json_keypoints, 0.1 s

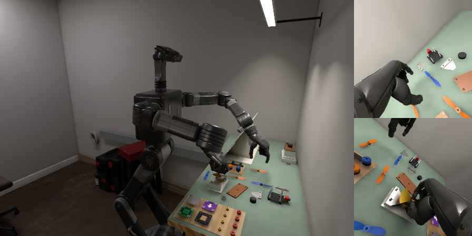R 334 -30 924, 0 0 -100, 98 -19 0, 3, tips 18 34 106, 18 59 108, 6 45 62, -10 42 56, -22 42 51. L 530 104 983, 0 0 -100, -94 34 0, 44, tips 15 -6 124, 15 -87 126, 6 -44 74, -10 -40 66, -21 -39 59. Base. Camera 437 -945 1463, -34 91 -25, 94 35 0
{"right": {"points": [334.5, -29.8, 1044.3, 323.0, -27.5, 924.3, 345.7, -31.9, 924.3], "thumb": [17.6, 33.8, 105.8], "index": [18.5, 58.8, 107.7], "middle": [6.2, 45.1, 62.4], "ring": [-10.3, 42.2, 55.9], "little": [-22.0, 42.0, 50.6]}, "left": {"points": [530.1, 103.7, 1102.9, 499.9, 114.7, 983.0, 560.0, 93.0, 982.9], "thumb": [14.7, -6.4, 124.5], "index": [15.2, -87.0, 125.7], "middle": [6.3, -43.5, 73.9], "ring": [-9.7, -40.0, 65.8], "little": [-21.5, -39.0, 59.4]}, "base": [0.0, 0.0, 0.000]}

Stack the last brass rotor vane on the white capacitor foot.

{"right": {"points": [333.9, -30.4, 1040.4, 323.9, -28.5, 920.4, 343.5, -32.2, 920.4], "thumb": [17.8, 38.5, 103.5], "index": [19.0, 53.1, 104.9], "middle": [6.2, 44.3, 63.1], "ring": [-10.6, 42.4, 55.8], "little": [-21.4, 41.6, 50.9]}, "left": {"points": [530.0, 103.5, 1103.1, 500.0, 114.6, 983.1, 559.7, 93.1, 983.0], "thumb": [14.7, -6.5, 124.5], "index": [15.2, -87.2, 125.7], "middle": [6.3, -43.5, 74.0], "ring": [-9.8, -40.2, 65.5], "little": [-20.8, -39.5, 59.1]}}
